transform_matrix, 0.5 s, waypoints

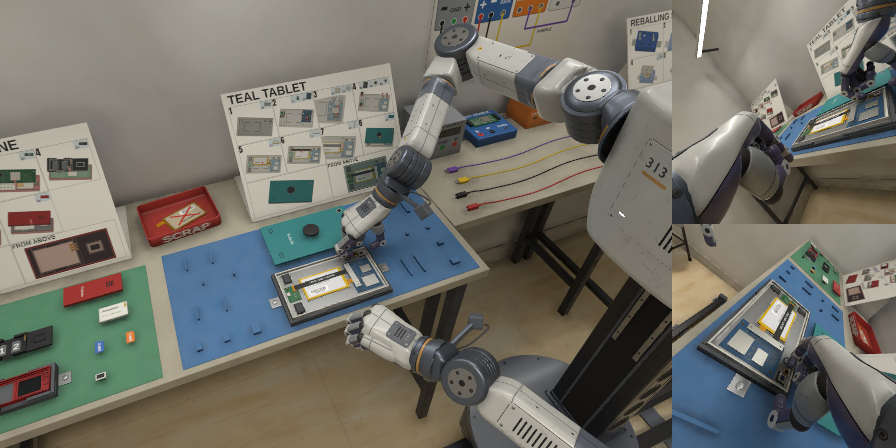R 448 -352 10, 0 0 -100, 100 -1 0, 24, tips 16 19 106, 16 74 108, 6 43 74, -10 40 66, -21 39 60. L 552 -147 54, 34 -54 -77, -41 65 -64, 0, tips 21 -44 80, 18 -48 124, 6 -43 74, -10 -41 66, -22 -39 60. Base. Camera 768 273 772, -28 -67 -69, -92 39 0
right matrix: 0.005 1.000 -0.001 0.448 1.000 -0.005 -0.004 -0.352 -0.004 -0.001 -1.000 0.010; gripper: 0.024; thumb: 0.016 0.019 0.106; index: 0.016 0.074 0.108; middle: 0.006 0.043 0.074; ring: -0.010 0.040 0.066; little: -0.021 0.039 0.060
left matrix: -0.845 -0.411 0.343 0.552 -0.535 0.645 -0.545 -0.147 0.002 -0.644 -0.765 0.054; gripper: 0.000; thumb: 0.021 -0.044 0.080; index: 0.018 -0.048 0.124; middle: 0.006 -0.043 0.074; ring: -0.010 -0.041 0.066; little: -0.022 -0.039 0.060
base: 0.000 0.000 0.000

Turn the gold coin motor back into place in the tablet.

right matrix: 0.006 1.000 0.000 0.444 1.000 -0.006 -0.003 -0.353 -0.003 0.000 -1.000 0.008; thumb: 0.017 0.019 0.107; index: 0.017 0.074 0.108
left matrix: -0.845 -0.411 0.344 0.551 -0.535 0.645 -0.545 -0.147 0.002 -0.644 -0.765 0.054; index: 0.018 -0.047 0.125; ring: -0.010 -0.040 0.066
